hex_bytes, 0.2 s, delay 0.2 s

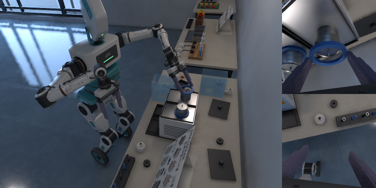R -203 773 803, 11 99 -10, -63 0 -77, 100. L 245 813 1028, 42 79 -45, 72 1 69, 89. Base. Camera 1809, -4 63 77, 100 6 0

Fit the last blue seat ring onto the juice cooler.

80080080080080080038C8908088B4800800800608800800800
